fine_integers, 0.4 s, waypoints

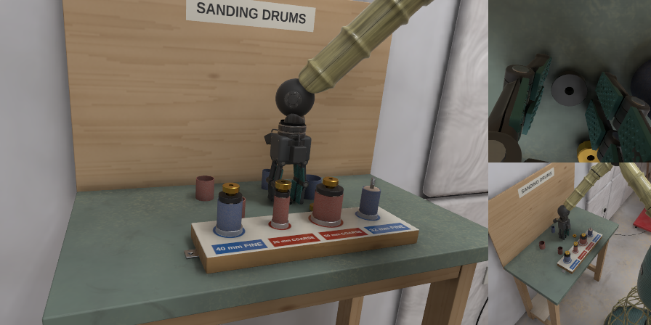R 706 -391 880, 0 0 -100, -40 -91 0, 47. Camera 198 245 1180, 69 -67 -27, -68 -73 5
70632,-39129,88026,-30706,6489,30,4713

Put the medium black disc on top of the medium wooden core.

70695,-39089,88160,-30707,6464,82,2313
